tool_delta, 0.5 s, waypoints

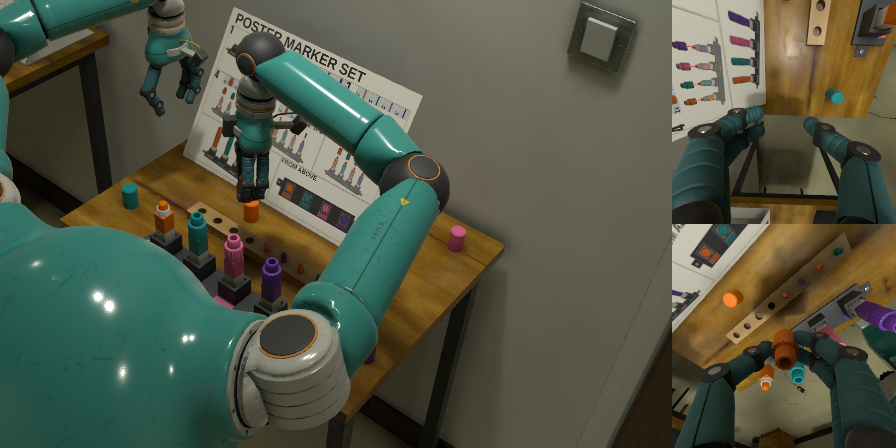R -81 905 1068, -9 100 -4, 29 -1 -96, 20, tips 0 -20 145, 12 18 146, -12 18 147. L -227 898 1281, 1 100 0, -62 1 -79, 43, tips 0 31 146, 12 -29 147, -12 -29 147. Base. Camera 1069, 5 67 74, 100 -7 0

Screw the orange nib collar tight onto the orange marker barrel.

R389456521500500489485t500511496i500493498m500490497 L500500500500500500499t500501500i500500500m500500500 B500500500
